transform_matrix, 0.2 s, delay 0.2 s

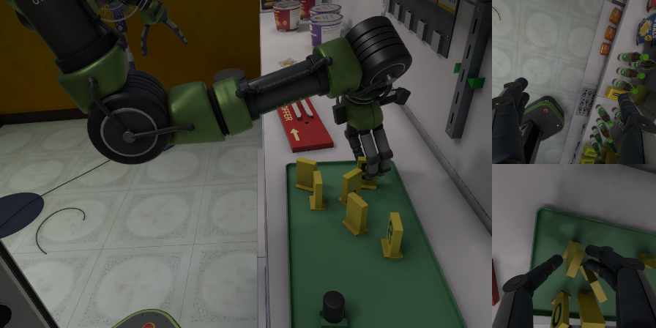R 519 -422 1025, 9 -16 -98, -47 -88 10, 33, tips 0 -25 145, 12 25 147, -12 25 146. L 640 496 1054, 14 3 -99, 82 -56 10, 126, tips 0 75 145, 12 -74 147, -12 -74 147. Base. Camera 7 -724 1438, 50 65 -57, 75 -66 -10
right matrix: 0.880 -0.468 0.088 0.519 -0.451 -0.878 -0.162 -0.422 0.153 0.103 -0.983 1.025; gripper: 0.033; thumb: 0.000 -0.025 0.145; index: 0.012 0.025 0.147; middle: -0.012 0.025 0.146
left matrix: 0.551 0.822 0.143 0.640 0.828 -0.560 0.032 0.496 0.107 0.101 -0.989 1.054; gripper: 0.126; thumb: 0.000 0.075 0.145; index: 0.012 -0.074 0.147; middle: -0.012 -0.074 0.147
base: 0.000 0.000 0.000

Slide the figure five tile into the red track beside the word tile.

right matrix: 0.880 -0.467 0.088 0.519 -0.450 -0.878 -0.162 -0.422 0.153 0.103 -0.983 1.025; gripper: 0.020; thumb: 0.000 -0.018 0.145; index: 0.012 0.017 0.147; middle: -0.012 0.019 0.146
left matrix: 0.551 0.822 0.144 0.639 0.828 -0.560 0.031 0.496 0.106 0.102 -0.989 1.054
